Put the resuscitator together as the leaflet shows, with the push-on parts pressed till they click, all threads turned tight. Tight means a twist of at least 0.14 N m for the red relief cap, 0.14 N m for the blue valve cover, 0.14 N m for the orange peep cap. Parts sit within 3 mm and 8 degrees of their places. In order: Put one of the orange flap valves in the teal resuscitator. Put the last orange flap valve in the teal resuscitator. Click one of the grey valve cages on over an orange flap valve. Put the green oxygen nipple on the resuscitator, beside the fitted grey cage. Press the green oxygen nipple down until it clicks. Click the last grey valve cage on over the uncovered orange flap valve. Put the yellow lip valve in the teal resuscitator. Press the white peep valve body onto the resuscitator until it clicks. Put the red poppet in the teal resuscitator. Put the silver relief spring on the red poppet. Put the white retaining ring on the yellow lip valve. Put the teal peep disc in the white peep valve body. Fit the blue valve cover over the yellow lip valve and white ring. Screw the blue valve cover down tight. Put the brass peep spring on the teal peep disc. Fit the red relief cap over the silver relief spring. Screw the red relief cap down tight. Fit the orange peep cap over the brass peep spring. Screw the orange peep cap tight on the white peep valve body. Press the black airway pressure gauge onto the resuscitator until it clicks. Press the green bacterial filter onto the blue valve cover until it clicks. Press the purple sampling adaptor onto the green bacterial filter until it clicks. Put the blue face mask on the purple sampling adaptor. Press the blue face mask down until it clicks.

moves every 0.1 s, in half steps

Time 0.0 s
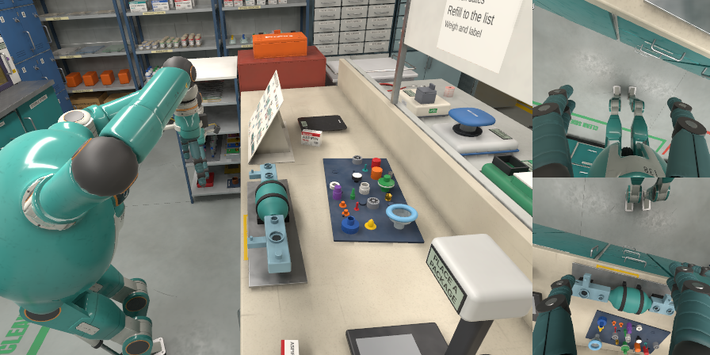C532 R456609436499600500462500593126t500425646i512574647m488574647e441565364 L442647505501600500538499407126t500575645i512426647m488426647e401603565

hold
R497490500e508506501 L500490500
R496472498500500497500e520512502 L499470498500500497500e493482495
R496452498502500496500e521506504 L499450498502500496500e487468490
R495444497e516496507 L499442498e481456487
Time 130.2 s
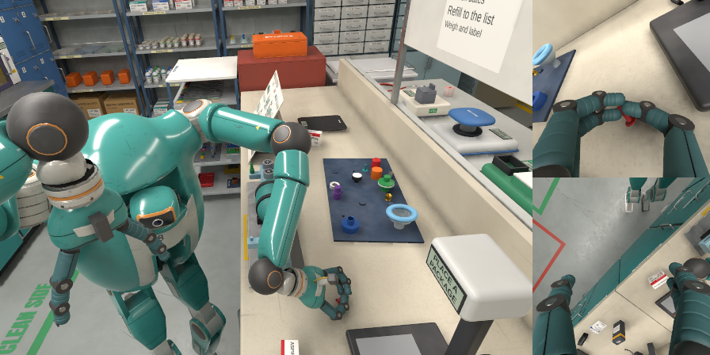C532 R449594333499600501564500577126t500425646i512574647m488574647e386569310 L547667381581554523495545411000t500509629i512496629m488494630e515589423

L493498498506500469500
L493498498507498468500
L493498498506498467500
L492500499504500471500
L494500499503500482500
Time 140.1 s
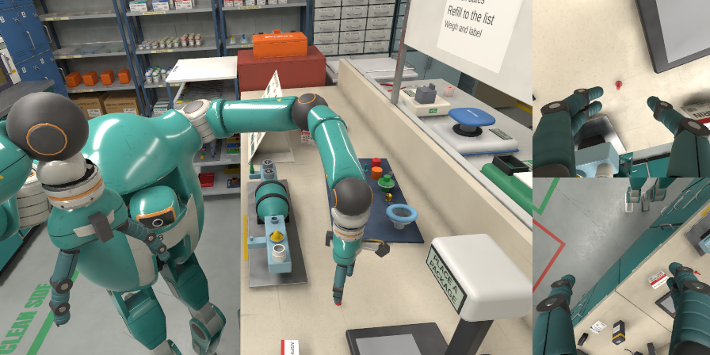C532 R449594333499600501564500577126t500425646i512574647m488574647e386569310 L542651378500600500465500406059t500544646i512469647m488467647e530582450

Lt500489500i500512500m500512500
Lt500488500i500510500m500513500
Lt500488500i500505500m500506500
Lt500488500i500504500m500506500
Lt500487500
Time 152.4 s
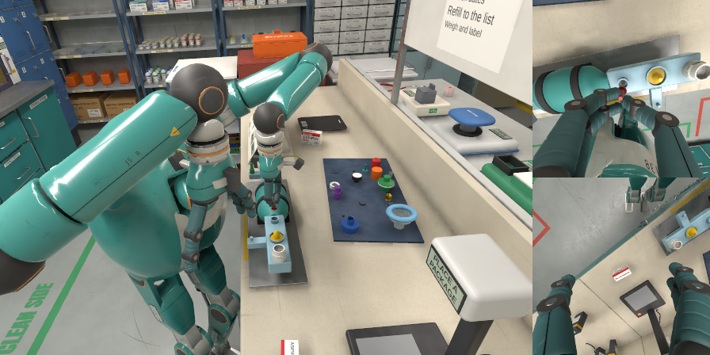C532 R484594355499600500550500587126t500425646i512574647m488574647e426569321 L504634432500600500482500402000t500508645i512491647m488495645e538561496

hold
hold
hold
L502508499
L500516497
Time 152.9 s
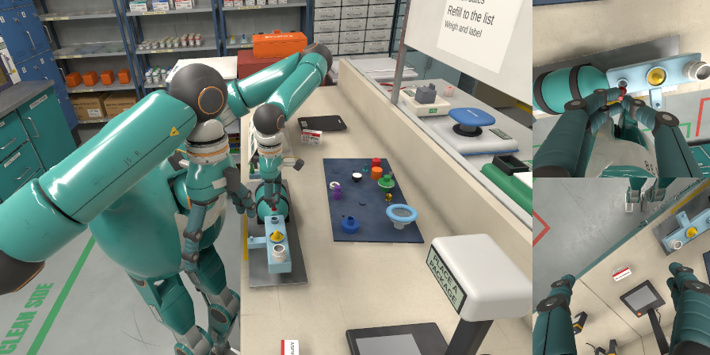C532 R484594355499600500550500587126t500425646i512574647m488574647e426569321 L504635432500600500482500402000t500508645i512491647m488495645e538562496

L499518496
L500512497
L502506499
hold
hold
hold
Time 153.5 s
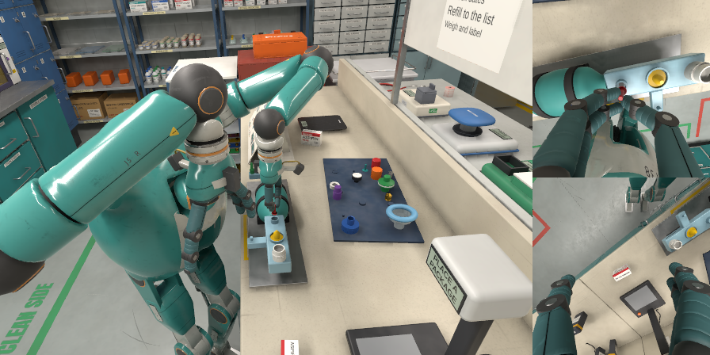C532 R484594355499600500550500587126t500425646i512574647m488574647e426569321 L504638431500600500482500402000t500508645i512491647m488495645e539563495

L500508500503500497500
L497516500505500493500
L496520498506500492500
L499518498506500492500
L499518498
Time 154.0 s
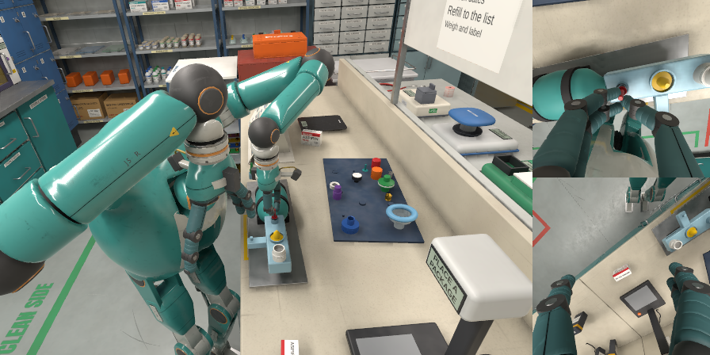C532 R484594355499600500550500587126t500425646i512574647m488574647e426569321 L504642431505600505482506402000t500508645i512491647m488495645e539564490

L500518500502500499500
L500518500
L500514500
L500508500
hold
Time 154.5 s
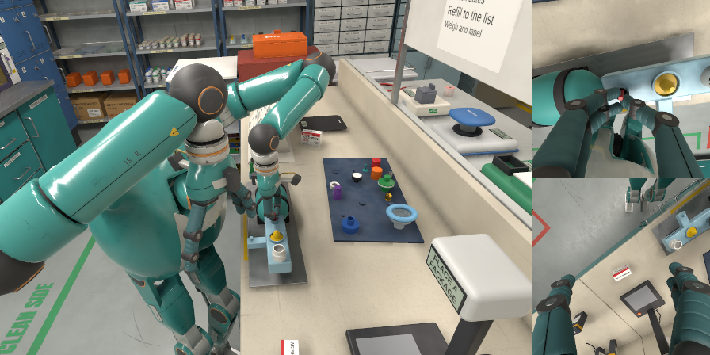C532 R484594355499600500550500587126t500425646i512574647m488574647e426569321 L504645431505600505482506402000t500508645i512491647m488495645e539566488

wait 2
Lt500499500i500503499
L500500500500498500500t500501500i500501500
Lt500501500i500498500m500498500
Lt500503500i500497500m500497500
Lt500504500i500496500m500495500
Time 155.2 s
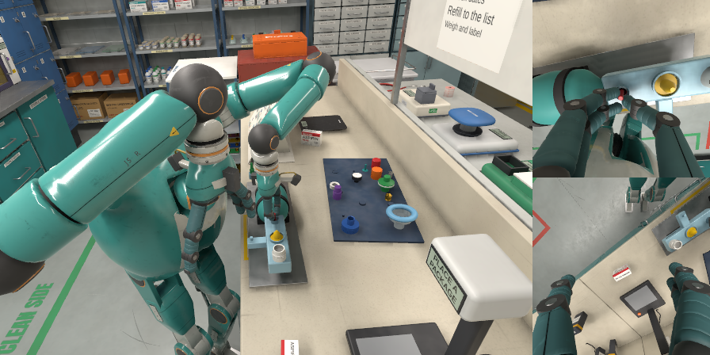C532 R484594355499600500550500587126t500425646i512574647m488574647e426569321 L504645431505600505483506402001t500510645i512489647m488494645e539566488

Lt500507500i500493500m500491501
Lt500506500i500495500m500492501
Lm500493501
L500498500
L500486500498500501500t500501500
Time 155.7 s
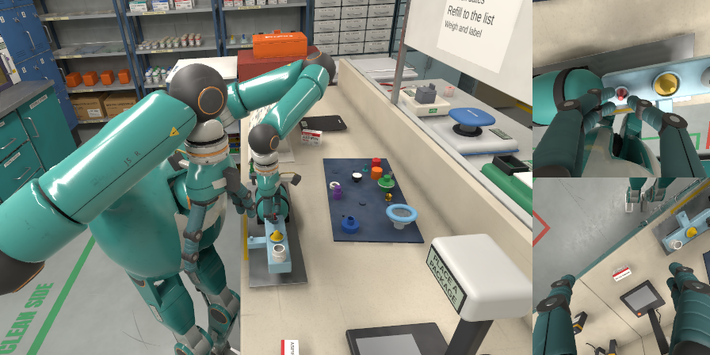C532 R484594355499600500550500587126t500425646i512574647m488574647e426569321 L504645431505600505483506402016t500517645i512484647m488484646e539566488

L504472502497500503500
L525462518497502503500
L549462535498506504500
L570474551498510504500e497500601
L582488559497512505500e492510610
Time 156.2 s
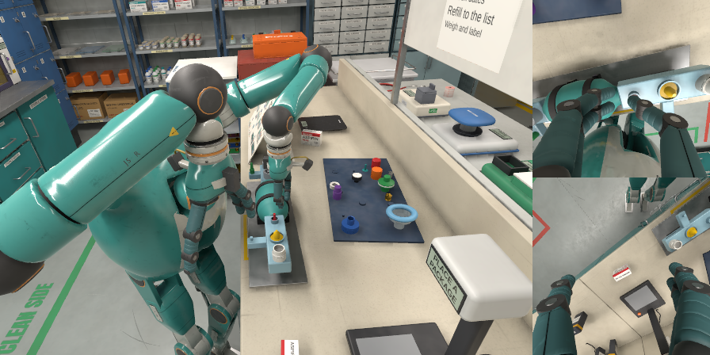C532 R484594355499600501550500587126t500425646i512574647m488574647e426569321 L511637436503600503480503402017t500517645i512484647m488483647e538564504

L588498563495512504500e487516607
L589504564497512503500
L588506563498512501500
L588504563500512500500
L588508563502512499500
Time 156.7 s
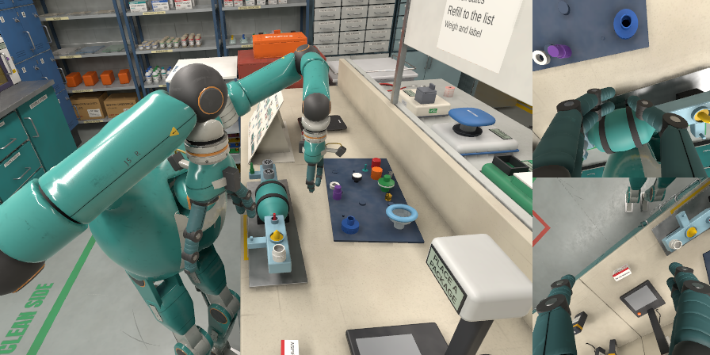C532 R484594355499600500550500587126t500425646i512574647m488574647e426569321 L536637455500600500469500405017t500517645i512484647m488483647e534569529

L588510563502512499500
L588510563500512500500
L586510561500514500500e483506532
L588512563500514500500
L588512560500512497500
